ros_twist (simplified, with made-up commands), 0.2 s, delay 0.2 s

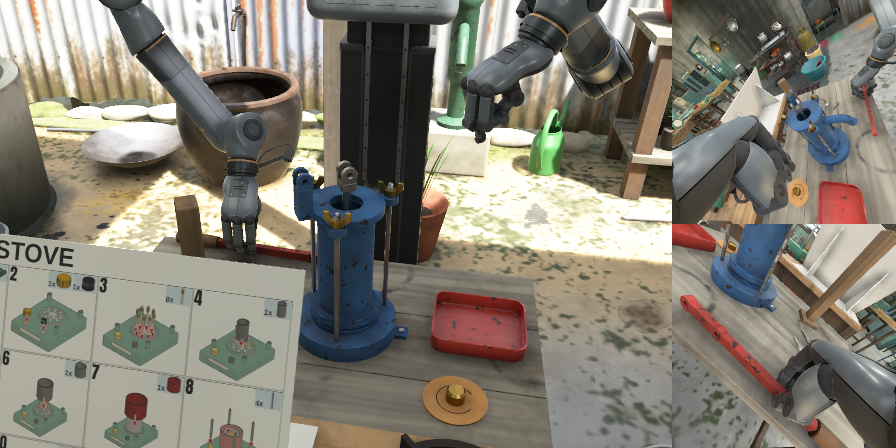R 326 -218 20, -1 1 -100, 100 8 -1, 6, tips 17 34 123, 24 58 124, 6 55 125, -13 52 121. L 476 191 345, 1 1 -100, -55 84 0, 0, tips 25 -43 81, 23 -47 124, 6 -44 75, -13 -40 67. Base. Camera 1312 126 685, -85 -15 -51, -17 98 0

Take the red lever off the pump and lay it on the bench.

right_twist: {linear: {x: 0.000, y: 0.000, z: 0.000}, angular: {x: 0.00, y: 0.00, z: 0.00}}
right_gripper: {position: 0.010}
right_thumb: {thumb_x: 0.001, thumb_y: -0.008, thumb_z: 0.001}
right_index: {index_x: 0.000, index_y: 0.009, index_z: 0.000}
right_middle: {middle_x: 0.000, middle_y: 0.008, middle_z: 0.001}
right_ring: {ring_x: 0.000, ring_y: 0.007, ring_z: 0.000}
left_twist: {linear: {x: 0.000, y: 0.000, z: 0.000}, angular: {x: 0.00, y: 0.00, z: 0.00}}
left_gripper: {position: 0.000}
left_thumb: {thumb_x: 0.000, thumb_y: 0.000, thumb_z: 0.000}
left_index: {index_x: 0.000, index_y: 0.000, index_z: 0.000}
left_middle: {middle_x: 0.000, middle_y: 0.000, middle_z: 0.000}
left_ring: {ring_x: 0.000, ring_y: 0.000, ring_z: 0.000}
cmd_vel: {linear: {x: 0.000, y: 0.000}, angular: {z: 0.00}}
